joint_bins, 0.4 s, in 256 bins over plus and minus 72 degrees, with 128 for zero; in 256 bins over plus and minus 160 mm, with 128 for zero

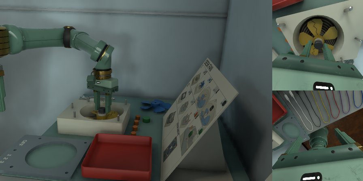R joints 129 29 -95 110 -101 109 -134, 441 -87 1014, 0 0 -100, 0 -100 0, 110. L joints 101 79 -93 116 119 -102 -31, 441 395 851, 0 0 -100, -99 17 0, 39. Torso joints 215. Base. Camera 861 -351 1205, -34 89 -31, 93 37 3

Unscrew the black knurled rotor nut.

128 128 128 128 128 128 128 255 122 128 134 129 127 127 39 89 128 128 128 128
